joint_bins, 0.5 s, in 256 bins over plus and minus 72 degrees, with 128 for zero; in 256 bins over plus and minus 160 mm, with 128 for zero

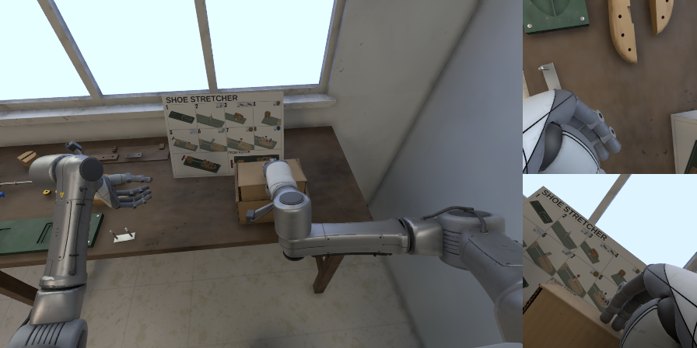R joints 37 38 -76 114 -21 -81 93, 599 -91 174, 46 0 -89, 89 -1 46, 43, tips 13 18 134, 25 76 135, 6 78 135, -11 75 131. L joints 19 18 3 103 40 -98 128, 647 274 157, 45 -79 -41, 9 -42 90, 28, tips 15 -29 134, 25 -72 135, 7 -73 135, -12 -73 131. Torso joints 859. Base. Head -7 49. Camera 133 -9 755, 65 -8 -75, -12 -99 0

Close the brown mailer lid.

134 128 135 133 170 122 117 88 131 128 128 128 131 128 128 130 128 128 130 128 136 141 147 88 163 124 101 69 128 128 128 128 128 128 128 128 128 128 128 128 128 128 128 128 128 128
